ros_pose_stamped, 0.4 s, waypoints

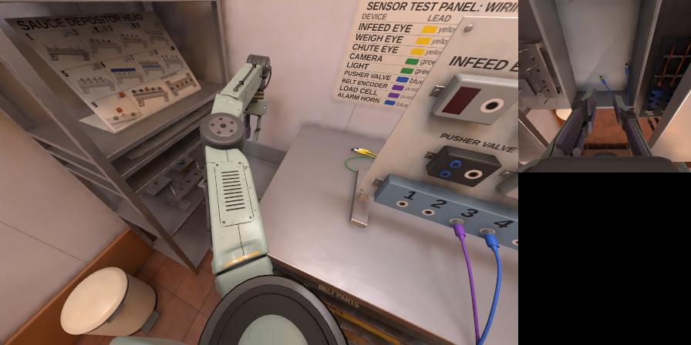R 835 152 916, -26 8 -96, -29 -96 0, 29. Base. Head 10 45. Camera 237 14 1315, 70 12 -71, 17 -99 0
pose: {position: {x: 0.8349, y: 0.1520, z: 0.9164}, orientation: {x: -0.980, y: 0.143, z: 0.137, w: 0.020}}
gripper: {position: 0.0285}
base: {forward: 0.0000, left: 0.0000, turn_left: 0.000}
head: {pan: 0.173, tilt: 0.785}

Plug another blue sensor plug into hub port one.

pose: {position: {x: 0.7694, y: 0.1707, z: 0.7817}, orientation: {x: -0.982, y: -0.082, z: 0.155, w: 0.074}}
gripper: {position: 0.0395}
base: {forward: 0.0006, left: 0.0000, turn_left: 0.000}
head: {pan: 0.172, tilt: 0.784}
